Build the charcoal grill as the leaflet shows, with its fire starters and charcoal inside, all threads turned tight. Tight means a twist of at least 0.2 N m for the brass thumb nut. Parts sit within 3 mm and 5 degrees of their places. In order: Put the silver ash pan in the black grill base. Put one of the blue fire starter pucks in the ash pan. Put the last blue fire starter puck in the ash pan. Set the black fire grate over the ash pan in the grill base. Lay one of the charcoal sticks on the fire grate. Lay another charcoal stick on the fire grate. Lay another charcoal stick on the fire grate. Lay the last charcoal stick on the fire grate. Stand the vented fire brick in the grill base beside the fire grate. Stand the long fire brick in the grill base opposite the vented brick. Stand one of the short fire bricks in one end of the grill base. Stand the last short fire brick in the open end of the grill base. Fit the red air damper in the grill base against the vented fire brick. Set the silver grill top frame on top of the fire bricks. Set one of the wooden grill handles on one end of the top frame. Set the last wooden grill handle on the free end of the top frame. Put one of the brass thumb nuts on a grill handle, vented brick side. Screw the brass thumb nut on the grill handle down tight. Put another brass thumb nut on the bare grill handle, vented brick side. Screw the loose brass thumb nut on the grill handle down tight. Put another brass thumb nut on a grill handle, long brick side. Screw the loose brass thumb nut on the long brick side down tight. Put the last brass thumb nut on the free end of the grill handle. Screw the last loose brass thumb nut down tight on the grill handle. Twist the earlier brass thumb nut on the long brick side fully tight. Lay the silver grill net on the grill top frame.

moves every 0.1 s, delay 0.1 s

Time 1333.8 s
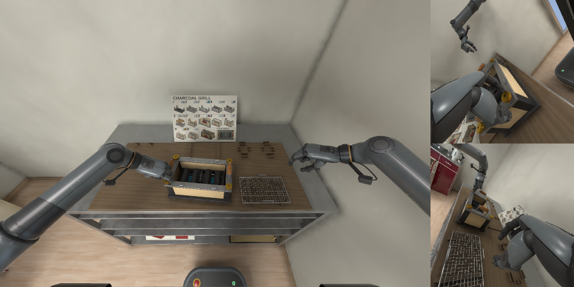C545 R579615336473595515417469547021t517521624i526572625m506544574r487540566e623579232 L441635327509596525401506511022t517477623i526421626m506456575r487460566e381590240 E500545

L521500481i499512498
L526500495
L517500513i500500501
R502501501 L512500523
L513500525t497496500
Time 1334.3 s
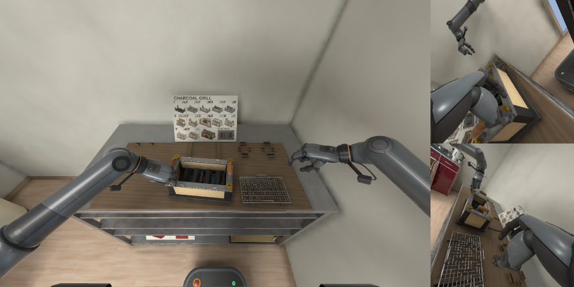C545 R579615337473595515417469547021t517521624i526572625m506544574r487540566e624579233 L449635328508596525401505511025t519485624i526431625m506456575r487460566e383592244 E500545

L500500523t496491499
R502501500 L478500519t498490499i500499499
L473500504t500496499
L482500486t501500500
R498498499 L488500477
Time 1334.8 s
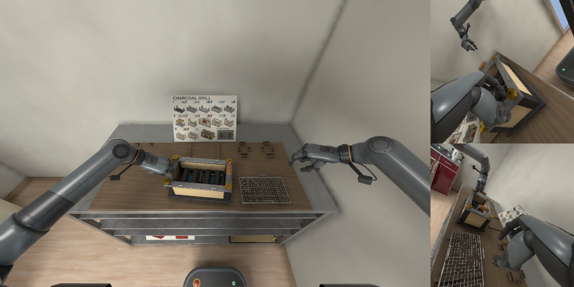C545 R579615336473595515417469547021t517521624i526572625m506544574r487540566e623579232 L443635331509596526401506511020t516476623i526424625m506456575r487460566e383591245 E500545

R499499500 L488501476i500503500
R499499500 L488501482t500501500i499510499
Li499512499
L495500500i499511499
hold
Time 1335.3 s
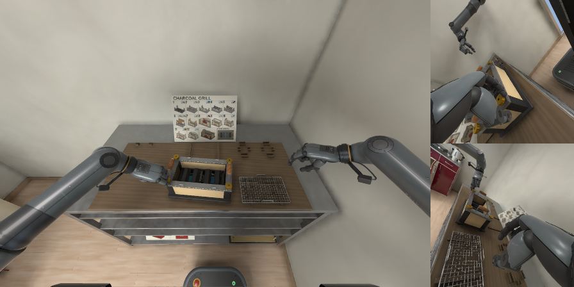C545 R579615337473595515417469547021t517521624i526572625m506544574r487540566e624579233 L439635326509596525401506512017t517477623i525431625m506456575r487460566e381588238 E500545

L502500502
L515500496
L530500490i500501499
L530500497i500498500
R501500499 L518499513i500496500
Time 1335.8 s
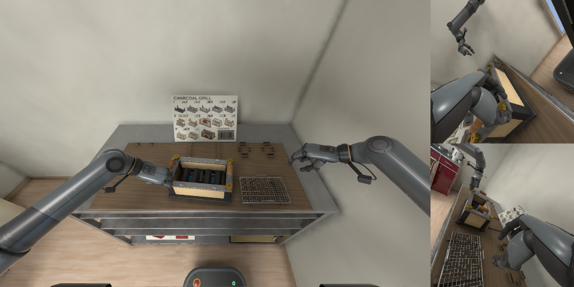C545 R579615337473595515417469547021t517521624i526572625m506544574r487540566e623579233 L448635324508596525401505511016t517478623i525434624m506456575r487460566e381590240 E500545

R500500500 L510499522i500496501
R500501501 L512500525t496495500
L500501524t496490499
L478500519t498489499i500499500
L472499504t500496500
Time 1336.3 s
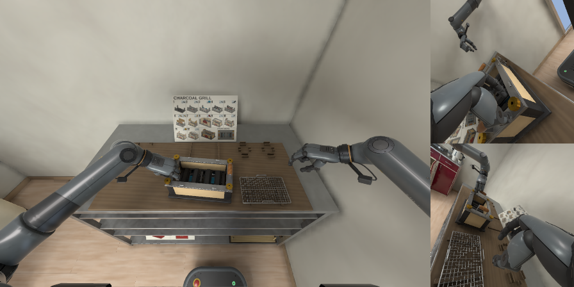C545 R579616336473595515417469547021t517521624i526572625m506544574r487540566e623579231 L446635334508596525401506512017t516477623i526430625m506456574r487460566e383592248 E500545

L481500486t501500500
L488501477t501502500
L489501476
R500500500 L501501478i499510499
R498499500 L521500481i499512498
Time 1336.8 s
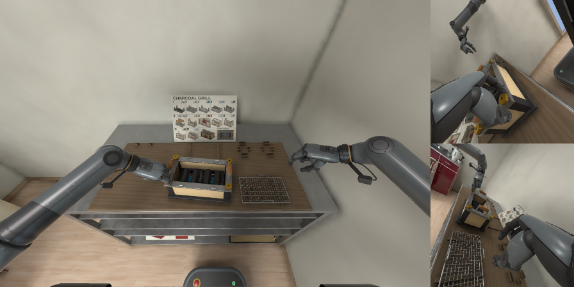C545 R579615336473595515417469547021t517521624i526572625m506544574r487540566e623579232 L441635326508596525401506511019t517477623i526426625m506456575r487460566e380589238 E500545

L526500495i499506499
L517500513i500501500
R502501501 L512500523i500498500
L513501525t497496500i500498501
R502501501 L500501523t497491499
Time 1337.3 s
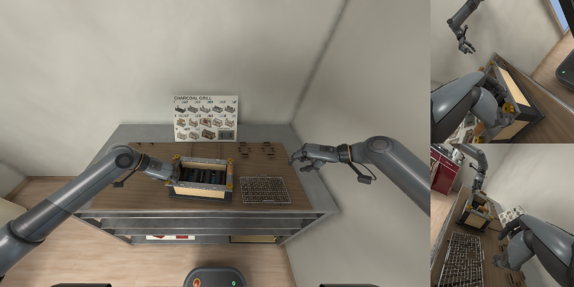C545 R579615337473595515417469547021t517521624i526572625m506544574r487540566e624579233 L451636331508596525401505511025t517485624i526431625m506456575r487460566e384592247 E500545

R503501500 L478500519t499490499i500499500
R501500498 L472499504t500496500
R498499498 L481500486t501500500
R497499500 L488501478
L489501476
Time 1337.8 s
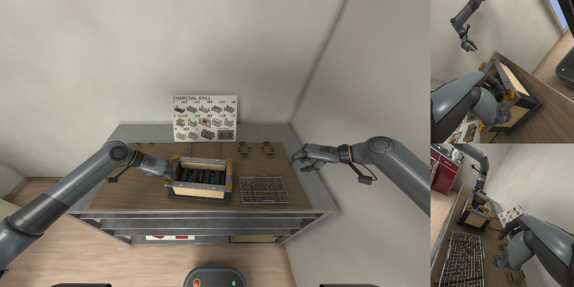C545 R579615336473595515417469547021t517521624i526572625m506544574r487540566e623579232 L442635329509596526401506511022t517477623i526421626m506456575r487460566e381590242 E500545

R500499500 L501501477t500501500i499509499
R498499499 L521500481i499512499
L526500495
L517500513i500501500
R502501501 L512500523i500498500
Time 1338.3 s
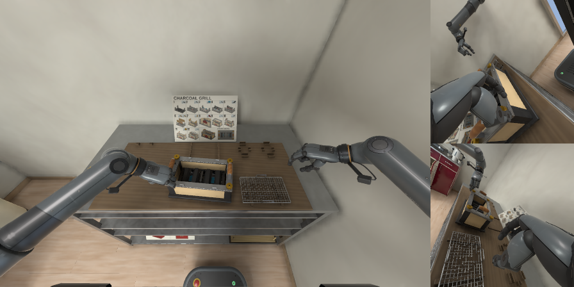C545 R579615337473595515417469547021t517521624i526572625m506544574r487540566e624579233 L449636326508596525401505511020t520481624i525432625m506456575r487460566e382590242 E500545

L512500525
R502501501 L500501523t497491499
L478500519t499490499
L472499504t500496500
L481500487t500500501
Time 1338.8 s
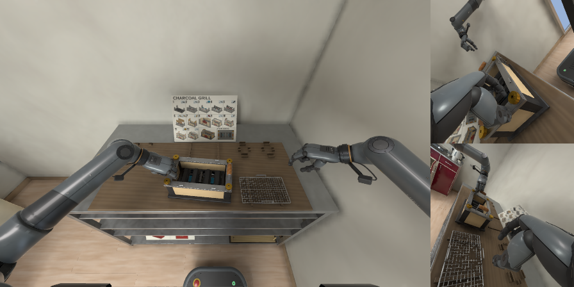C545 R579616336473595515417469547021t517521624i526572625m506544574r487540566e623579232 L443635334508596525401506512016t516476623i526430625m506456575r487460566e382591247 E500545

L488501478t500501500
R499499500 L488501476
R499499500 L501501477i499509499
L522500481i499512499
L526500495
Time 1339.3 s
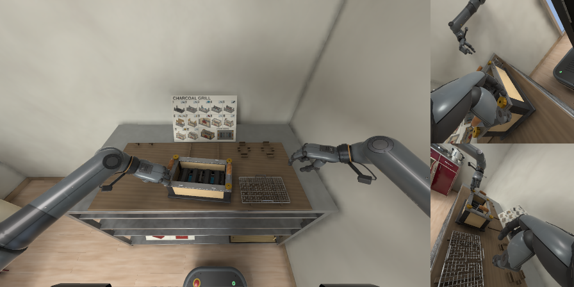C545 R579615337473595515417469547021t517521624i526572625m506544574r487540566e624579233 L447636323509596525401506512017t516477623i526431625m506456575r487460566e381589239 E500545

L516500513i500501500
R502502501 L511500523i500498500
L513500525
R502501500 L507501519t497491499
L492500510t499491499
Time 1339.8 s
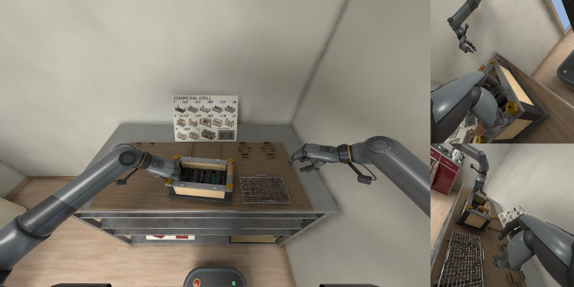C545 R579615336473595515417469547021t517521624i526572625m506544574r487540566e623579232 L451636332508596525401506511020t516480623i526430625m506456575r487460566e384592248 E500545

L485499497t500497500
L486499487t501500500
R498499500 L491500487
R499500501 Lt501501500
hold
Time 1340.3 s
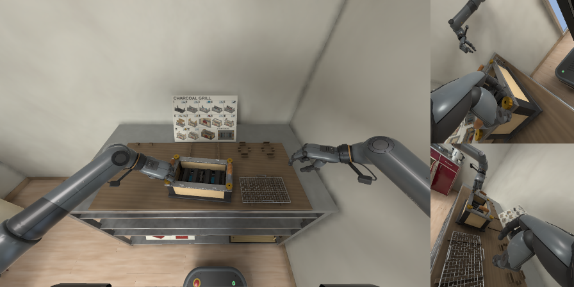C545 R579615337473595515417469547021t517521624i526572625m506544574r487540566e623579233 L446636329509596526401506511017t517477623i526430625m506456575r487460566e382590243 E500545

hold
hold
hold
hold
hold
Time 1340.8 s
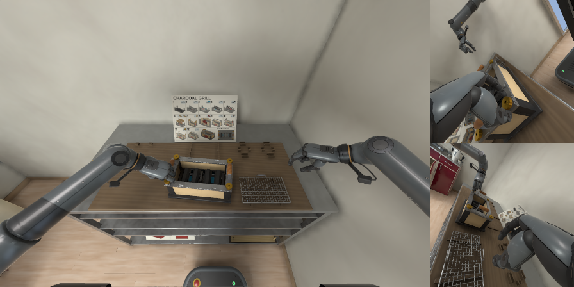C545 R579615337473595515417469547021t517521624i526572625m506544574r487540566e623579233 L446636329508596525401506511018t517477623i526430625m506456575r487460566e382590244 E500545

L503500507
L504499514501500500500
L496499516
L487500512
L487500497
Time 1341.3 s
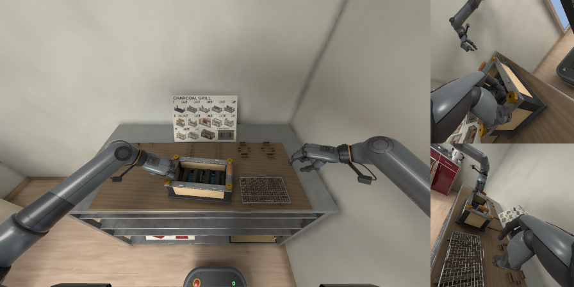C545 R579615336473595515417469547021t517521624i526572625m506544574r487540566e623579232 L444636335509596526401506512018t517477623i526430625m506456575r487460566e383591247 E500545

L491500483
L491500476
L491501474
L507500477i499511499
R497498499 L524500484i499511499
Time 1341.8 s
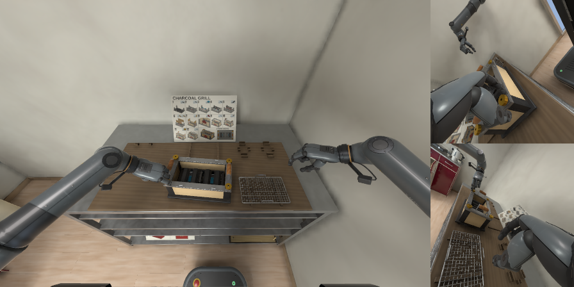C545 R579615337473595515417469547021t517521624i526572625m506544574r487540566e623579233 L442635325508596526401505511019t517477623i526428625m506456575r487460566e380588238 E500545

L525501501i500504500
L515500518i500499500
L511499524
R502501501 L510500524t496494500
R502501500 L494501521t497490499
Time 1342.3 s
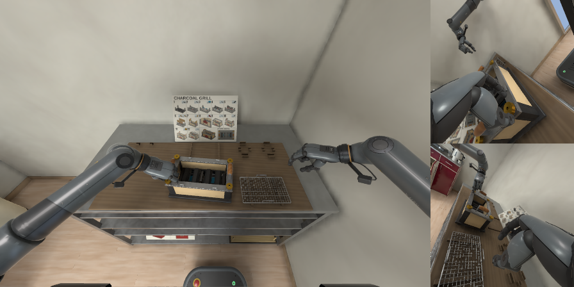C545 R579615336473595515417469547021t517521624i526572625m506544574r487540566e624579232 L451635331508596526401505511024t517483624i526430625m506456575r487460566e384592247 E500545

L474500515500501500500t499491499
L474499499t500498500
R497498500 L484500483t501501500
L489501477
L490501476
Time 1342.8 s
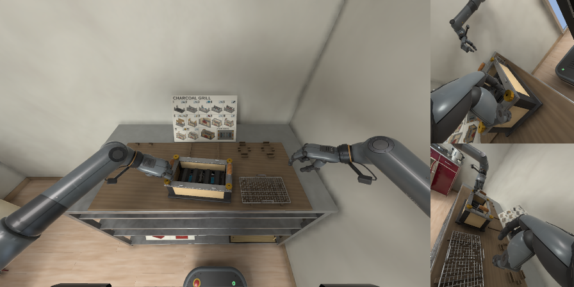C545 R579615336473595515417469547021t517521624i526572625m506544574r487540566e623579232 L442635329509596526401506512022t517477623i526421626m506456575r487460566e381589241 E500545

L506501478i499511499
L524500484i499511499
L525500500i500504499
R501501501 L515500517i500499500
L511500524
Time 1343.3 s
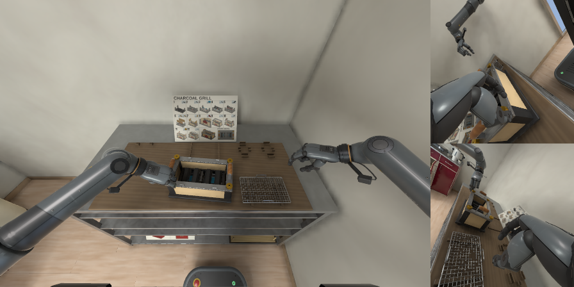C545 R579615337473595515417469547021t517521624i526572625m506544574r487540566e623579233 L449635327508596526401505512023t522483624i526431625m506456575r487460566e382590243 E500545

L510500525t495496500
R502502501 L495501524t494491499
L478501516t496489499
L477499499t499496500
L485500483t500500501
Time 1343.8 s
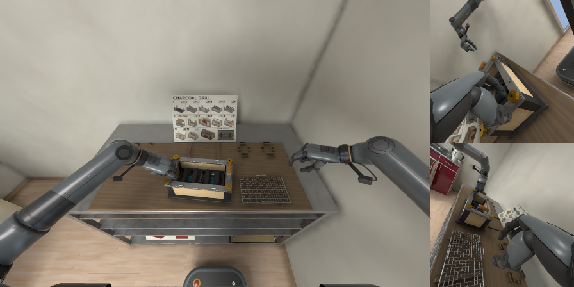C545 R579616336473595515417469547021t517521624i526572625m506544574r487540566e623579231 L444635333508596526401505512016t516476623i526430625m506456575r487460566e382590246 E500545

R497498499 L489501477t501502500
L489501478e491489479
R499500501 L498500485i499509499
L508500494i499509499
L512500506
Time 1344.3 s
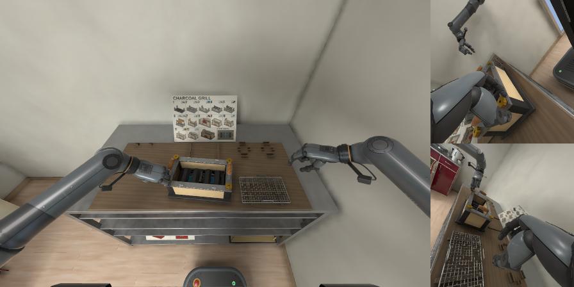C545 R579615337473595515417469547021t517521624i526572625m506544574r487540566e623579233 L443636325508596526401505512017t517477623i526431625m506456575r487460566e380587239 E500545

R501500500 L511500514i500499500
L507500511
L502500503500498500500
L499500499500492500500
L499500499500486500500
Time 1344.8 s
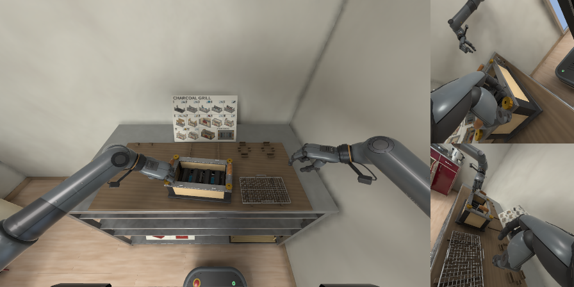C545 R579615336473595515417469547021t517521624i526572625m506544574r487540566e623579232 L446636329507596526400505507018t517478623i526430625m506456575r487460566e381589242 E500545

L500500499500483500500
L500500499500482500500
L500500500501482500500
L501499500501483500500
L501499500500490500500
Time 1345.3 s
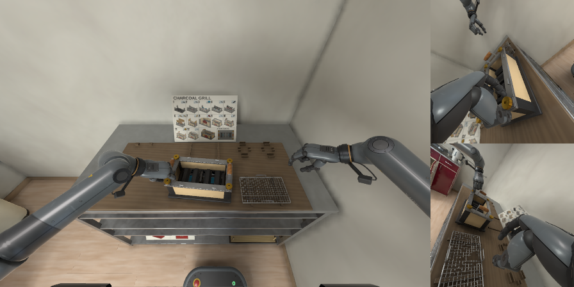C545 R579615336473595515417469547021t517521624i526572625m506544574r487540566e623579232 L445636329498596527403505475018t517478623i526430625m506456575r487460566e381590235 E500545

L500500500
hold
hold
hold
R500500500
hold
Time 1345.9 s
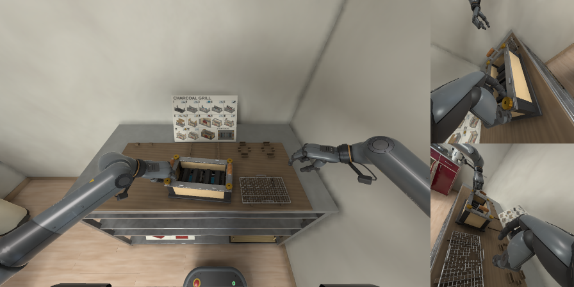C545 R579615336473595515417469547021t517521624i526572625m506544574r487540566e623579232 L445636329497596527404505472018t517478623i526430625m506456575r487460566e381590234 E500545

hold
L500500499501499499500
L500501498t500498500i500502500
Lt500496500i499505500
hold
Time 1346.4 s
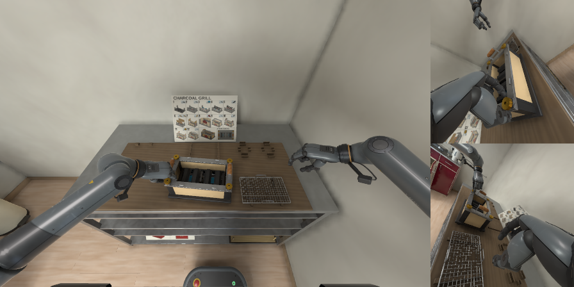C545 R579615336473595515417469547021t517521624i526572625m506544574r487540566e623579232 L446636329498596528404506472017t517477623i526431625m506456575r487460566e381590233 E500545

Lt500496500i499505500
Lt500497500i500501500
Lt501495499i500507498
Lt502482495i499519493m500500497r500499498
Lt503470489i497531486r500500497
Lt504467487i497533484m500500497
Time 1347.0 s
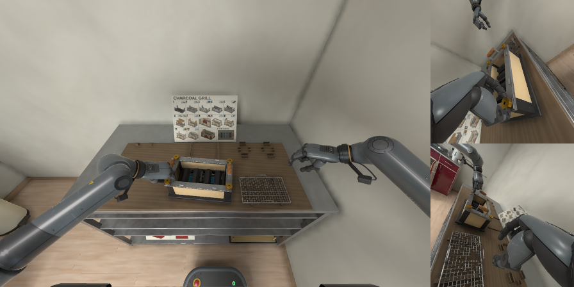C545 R579615336473595515417469547021t517521624i526572625m506544574r487540566e623579232 L446636329498596528404506472010t516472623i525436624m506456573r487460565e381590233 E500545

Lt504467486i497533483m500500497r500500497
Lt505467486m500500497r500500497
Lm500500497
Lm500500497r500500497
L500500500500501501500
L500500500500507501500m500500497r500499497
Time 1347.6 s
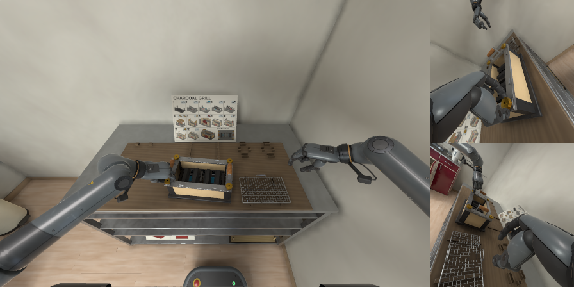C545 R579615336473595515417469547021t517521624i526572625m506544574r487540566e623579232 L446636329498596528404506471009t515471623i525436624m506456568r487460560e381590233 E500545

L499500500500513500500
L499500500500516500500t506467486m500500497
L499500500500517500500m500499498r500499499
L499500500499517501500
L499500498499516501500
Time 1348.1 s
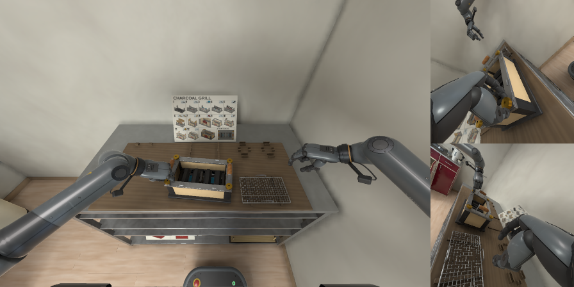C545 R579615336473595515417469547021t517521624i526572625m506544574r487540566e623579232 L446636329505596528400506498006t513469622i525437624m506455564r487458557e380588239 E500545

L498499497500516500500i497533483r500499499
L498500497500517500500t508471488
L498500497499517501500
L498500497499516501500
L497500497499513501500
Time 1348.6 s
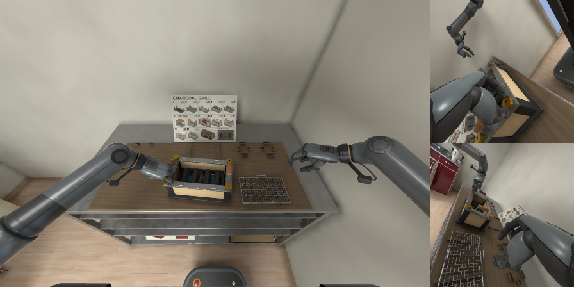C545 R579615336473595515417469547021t517521624i526572625m506544574r487540566e623579232 L446636329512596526403506524007t515469622i525436624m506455564r486457556e381588247 E500545

L499500498500495500500
L499500498
hold
hold
hold
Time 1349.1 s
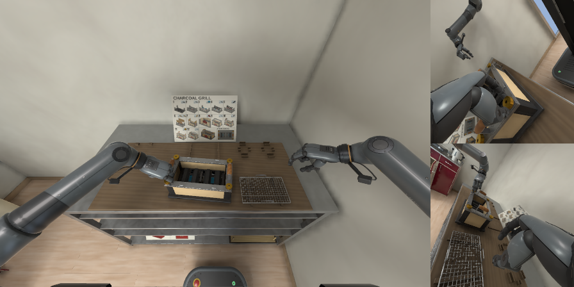C545 R579615336473595515417469547021t517521624i526572625m506544574r487540566e623579232 L446636330512596526403506522006t515469622i525438624m506455564r486457556e381588246 E500545

L499500499500500500500t508470487
hold
L499500499
hold
L500500499500500500500
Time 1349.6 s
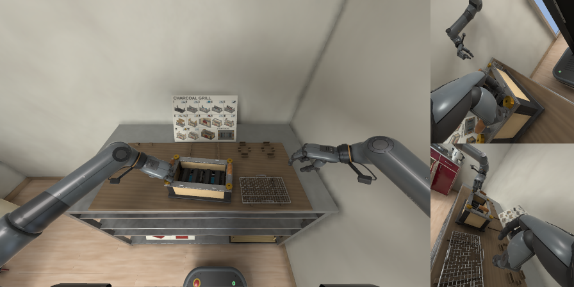C545 R579615336473595515417469547021t517521624i526572625m506544574r487540566e623579232 L447636330512596526403507522005t516469622i525438624m506455564r486457556e381588246 E500545

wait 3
Lt505477492i498524489
Lt501492498i499509497
Lt500501500i500499500
L499500499t500501500i500499500
Lt500501500i500499500
Lt500501500i500499500
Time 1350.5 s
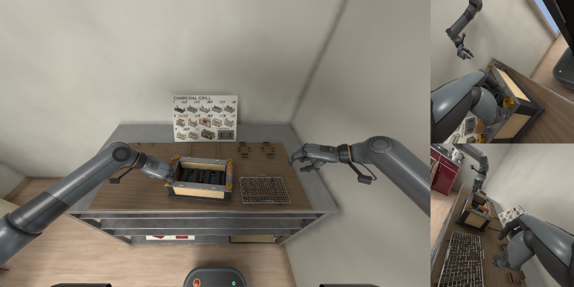C545 R579615336473595515417469547021t517521624i526572625m506544574r487540566e623579232 L446636330512596526403507522010t515472623i525435625m506455564r486457556e381588246 E500545

Lt501506500i501495500m500500502r500501502
Lt501507500i500493500m500501505r500501505
Lt501506501m500500506r500503506
Lt500502501i500498500m500500506r500502506
Lm500500506r500501505
L498499497499496501500r500500504
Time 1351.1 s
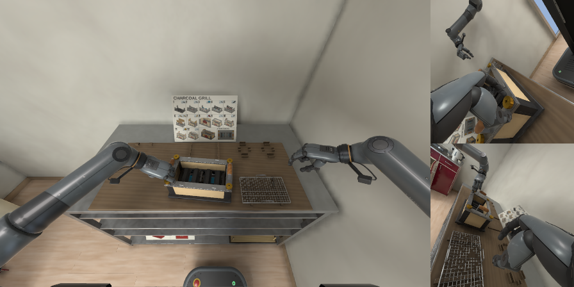C545 R579615336473595515417469547021t517521624i526572625m506544574r487540566e623579232 L446636330512596526403507522019t516478624i526429625m506456572r487460564e381588246 E500545

L496499495498492502500
L497499496498490501500m500500501
L499499498499491500500m500500501
L501499500500494500500
hold
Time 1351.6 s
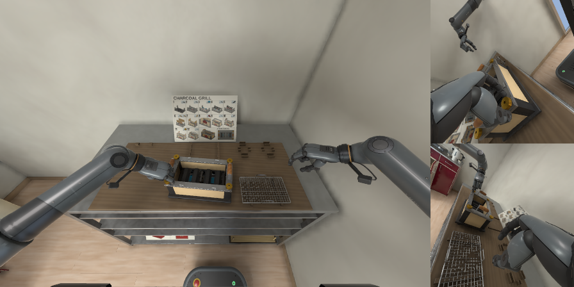C545 R579615337473595515417469547021t517521624i526572625m506544574r487540566e623579233 L445635329507596526400505507019t516478624i526429625m506456575r487460566e380587242 E500545

hold
hold
hold
L501501500
L502502500501499500500t501497500i500502500
L501502500t501495500i500504500
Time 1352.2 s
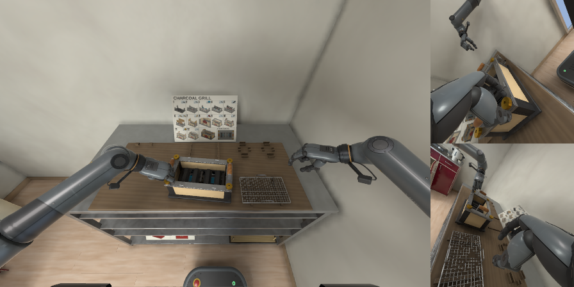C545 R579615337473595515417469547021t517521624i526572625m506544574r487540566e623579232 L446636329507596526400505506018t516477624i526430625m506456575r487460566e380587242 E500545

Lt500495500
L500500500t500495500i500504500
Lt500501500i500504500
Lt501495499i500505499
Lt502481494i499517494m500500497r500499498
Lt504468488i498528487r500500497
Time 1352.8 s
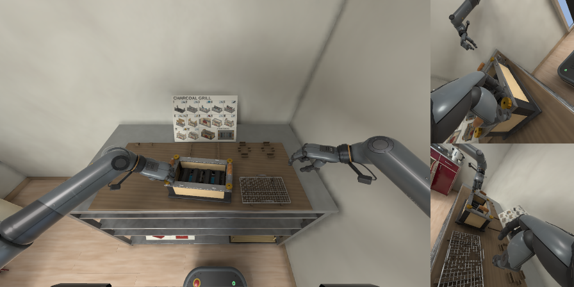C545 R579615336473595515417469547021t517521624i526572625m506544574r487540566e623579232 L446636329506596526400505506010t516472623i525435624m506456573r487459565e380587242 E500545

Lt504465485i497531484m500500497
Li497531485m500500497r500500497
Li497531485m500500497r500500497
Lt509470487m500500497
Lt510470487m500500497r500500497
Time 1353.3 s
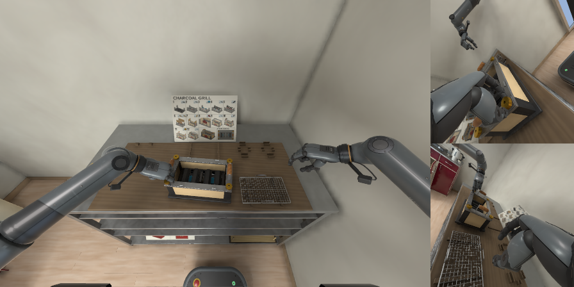C545 R579615336473595515417469547021t517521624i526572625m506544574r487540566e623579232 L446636329507596527400505506005t512468622i525437624m506456569r487460561e380587242 E500545

L500499498500501500500
L500499498500507500500m500500497r500499497
L499499498500513501500
L499499498500516501500t510469487m500500497r500499498
L499499498499517500500
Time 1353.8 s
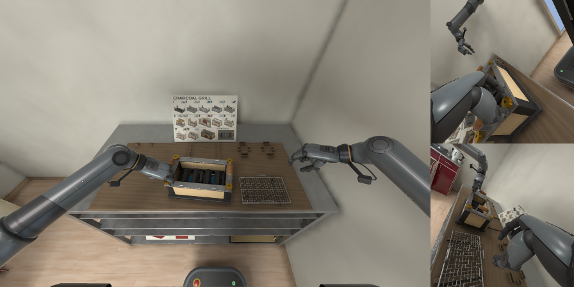C545 R579615336473595515417469547021t517521624i526572625m506544574r487540566e623579232 L446636329511596525403505523006t516469623i525436624m506456565r487459557e381588245 E500545

L499500497499517500500
L499500497500517501500m500499499r500499499
L498500496500517501500
L498500496499517501500
L498500496499513500500
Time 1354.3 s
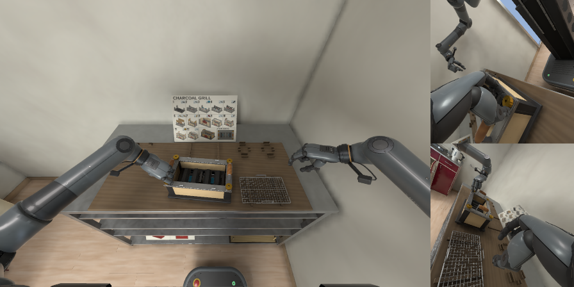C545 R579615336473595515417469547021t517521624i526572625m506544574r487540566e623579232 L446636329517596522412505547007t518469623i525436624m506455563r486458556e383588254 E500545

L497500496499509500500
L497500495499507501500
L497500496500507501500
L498500497500507500500
L499500498499507500500
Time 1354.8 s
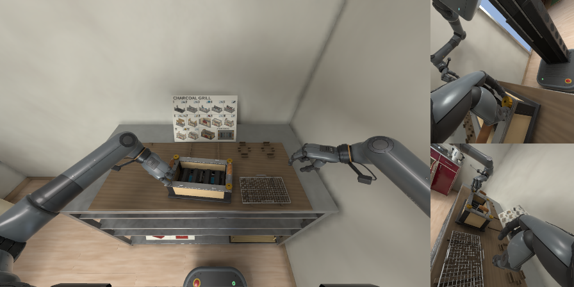C545 R579615336473595515417469547021t517521624i526572625m506544574r487540566e623579232 L446636329520596519419505558008t517470623i525435625m506455563r486458556e384588257 E500545

L499501498499511501500
L498501498500514501500t504468486i497533483
L498501498500512500500
L498501498500509500500
L498501498500507501500
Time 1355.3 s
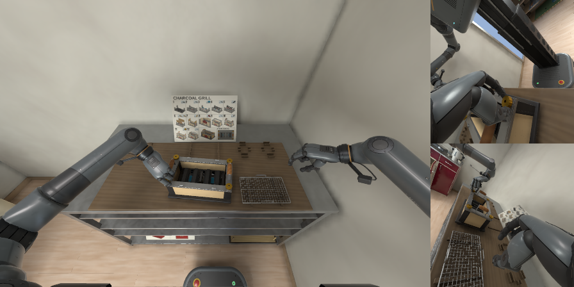C545 R579615336473595515417469547021t517521624i526572625m506544574r487540566e623579232 L447636329524596515431506572005t514467622i525437624m506455563r486458556e386589262 E500545

L498499499500499500500
L497499500
hold
Lt511472488i498529485
hold
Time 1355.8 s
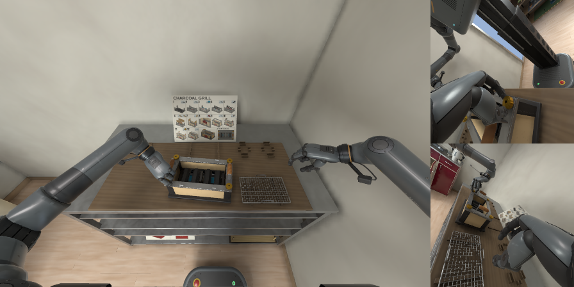C545 R579615336473595515417469547021t517521624i526572625m506544574r487540566e623579232 L448636329524596515430506571003t513466622i525438623m506455563r486458556e387589262 E500545

hold
L499500499500500500500
hold
hold
hold
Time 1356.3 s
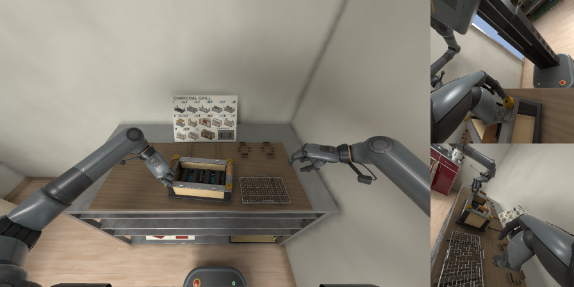C545 R579615336473595515417469547021t517521624i526572625m506544574r487540566e623579232 L448636329524596515430506571003t513466622i525439623m506455563r486458556e387589262 E500545

Lt510475490i498526487
Lt505488496i499512495
Lt499500500i500499500
Lt500501500i500499500
Lt500501500i500499500
L499500500t501502500i500499500
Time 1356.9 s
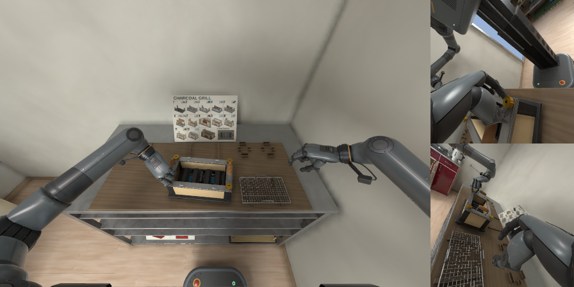C545 R579615336473595515417469547021t517521624i526572625m506544574r487540566e623579232 L448636329524596515430506571007t512469622i525436624m506455563r486458556e387589262 E500545

Lt501503500i500497500
Lt503509501i501492501m500501505r500501505
Lt504509501i501492501m500502507
Lt503506501i500496501m500501508r500501505
Lm500500506r500501505
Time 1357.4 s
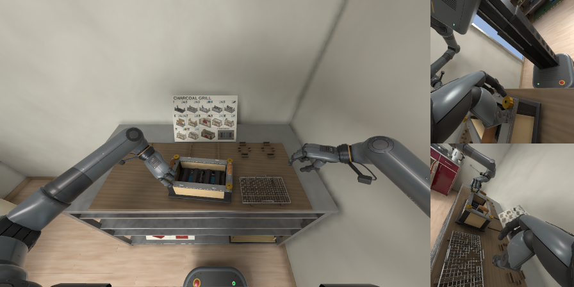C545 R579615337473595515417469547021t517521624i526572625m506544574r487540566e623579232 L448636329524596515430506571018t516477623i526428625m506457570r487459561e387589262 E500545

L497499500500494501500i500501500m500499504r500501505
L493498500499487502500i500501500m500500503r500501504
L493498500499483501500
L497498500500482500500m500500501r500500501
L500499499500482500500
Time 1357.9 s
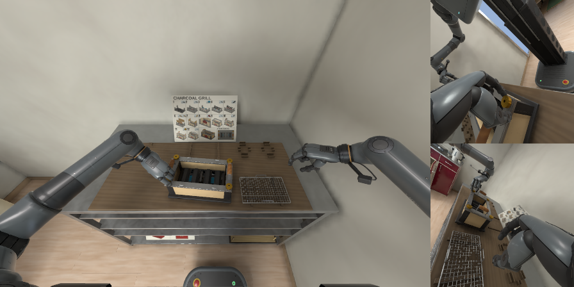C545 R579615337473595515417469547021t517521624i526572625m506544574r487540566e623579232 L445636329518596519416505554019t516478624i526429625m506456575r487460566e384588256 E500545

L501500499500482500500
L500500500500482500500
L500500500500482500500
L500500500501482499500
L500500500501482499500
